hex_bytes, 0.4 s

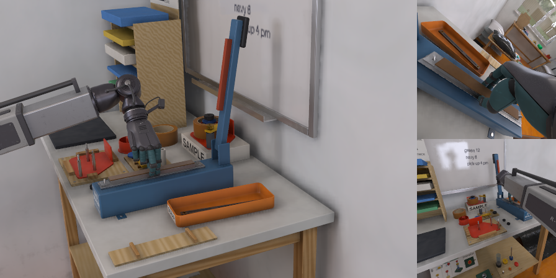R -173 572 1313, 1 100 0, 40 0 -92, 20, tips 15 30 122, 23 65 123, 6 66 122, -8 29 64, -17 31 57. Base. Camera 1444, -1 35 94, 100 4 0

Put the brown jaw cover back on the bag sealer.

800800800800800800A957E86C185881B8E48278018CA8308068018197F18087F7800800800
